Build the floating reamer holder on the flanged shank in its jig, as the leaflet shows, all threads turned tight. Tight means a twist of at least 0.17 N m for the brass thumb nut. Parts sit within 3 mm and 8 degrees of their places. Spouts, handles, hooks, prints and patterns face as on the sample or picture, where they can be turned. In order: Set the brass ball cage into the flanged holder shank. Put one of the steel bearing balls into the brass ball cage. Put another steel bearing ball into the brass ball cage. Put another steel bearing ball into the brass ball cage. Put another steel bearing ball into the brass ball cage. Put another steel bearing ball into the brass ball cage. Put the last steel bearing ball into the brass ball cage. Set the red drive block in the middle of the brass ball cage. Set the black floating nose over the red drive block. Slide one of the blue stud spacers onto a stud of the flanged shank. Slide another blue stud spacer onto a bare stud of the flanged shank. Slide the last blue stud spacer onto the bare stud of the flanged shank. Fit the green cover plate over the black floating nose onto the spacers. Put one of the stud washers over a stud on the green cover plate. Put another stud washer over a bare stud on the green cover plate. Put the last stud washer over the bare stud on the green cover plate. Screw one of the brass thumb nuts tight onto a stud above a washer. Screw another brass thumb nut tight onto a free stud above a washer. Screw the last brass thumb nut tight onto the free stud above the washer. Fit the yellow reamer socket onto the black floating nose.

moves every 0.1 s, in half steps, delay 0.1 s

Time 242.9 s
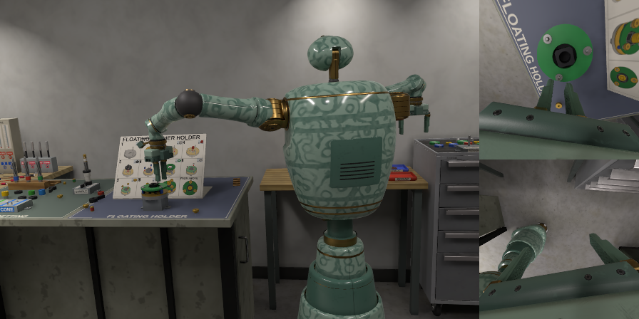C511 R695572715501600499599499513110e624535717 L416593647500600500558500582022e457515591

L531508486500464500500
L533514487500462500500
L534516485500464500500
L534516485500464500505
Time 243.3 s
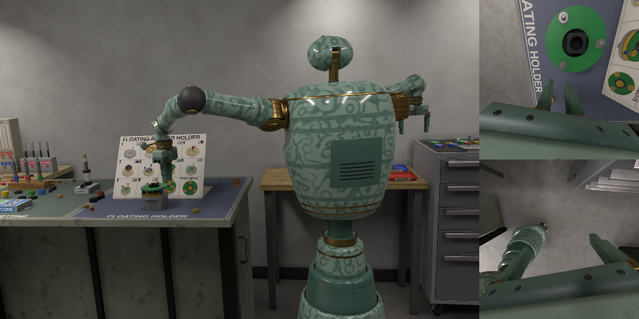C511 R695572715501600499599499513110e624535717 L423596644499600500533500594022e460512588

L534514485500464500500
L534514485501464498500
L534516485501464498500
L533516487500464500507
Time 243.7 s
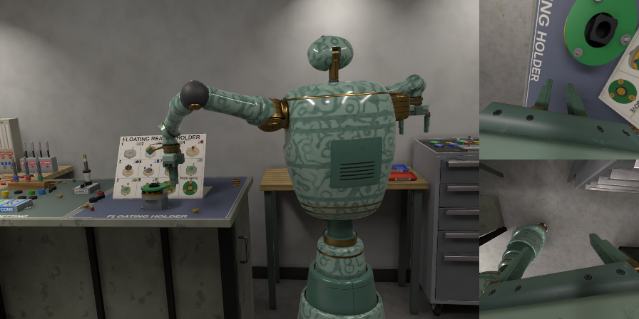C511 R695572715501600499599499513110e624535717 L431599641500600500506500600027e462509586

L533514487500464500500
L533514487500464500500
L534514485500464500500e508490493
L534516485500464500500e507492492
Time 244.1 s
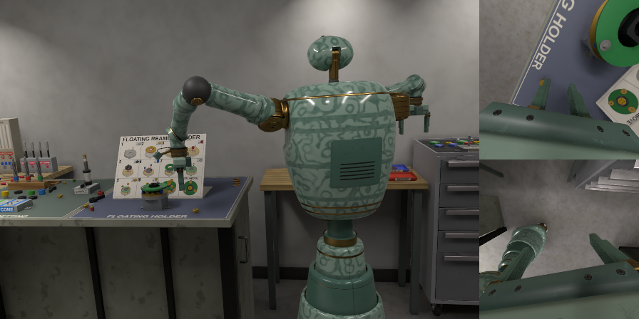C511 R695572715501600499599499513110e624535717 L438603638500600500478500598034e464505585

L533516487500464500500e506490497
L534516485500464500500
L534514485501464498500
L533516487501464498500
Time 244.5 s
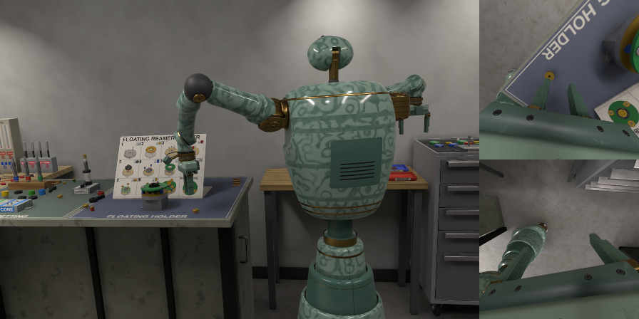C511 R695572715501600499599499513110e624535717 L445606635500600500452500588034e466503584

L530530487500468500500
L524540491500476500500
L512538495500486500500
L504530498
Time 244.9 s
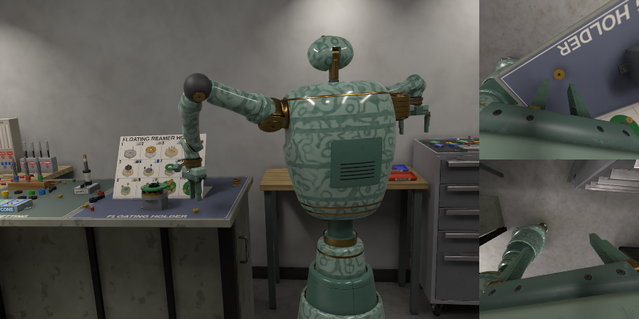C511 R695572715501600499599499513110e624535717 L450614633500600500437500577034e463504587

L501518498
hold
hold
hold
L497508498
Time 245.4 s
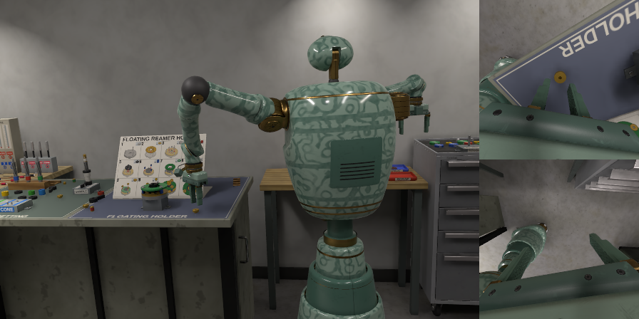C511 R695572715501600499599499513110e624535717 L450616633500600500436500577034e462505587

L493516496e493514500
L493522496e492518502
L494524494e490516510
L498520496e491514508
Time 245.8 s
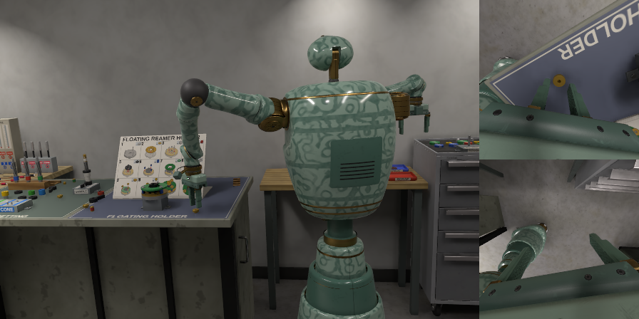C511 R695572715501600499599499513110e624535717 L449620632500600500436500577034e460509589

L500514500e493510505
L500508500e496508502
hold
hold
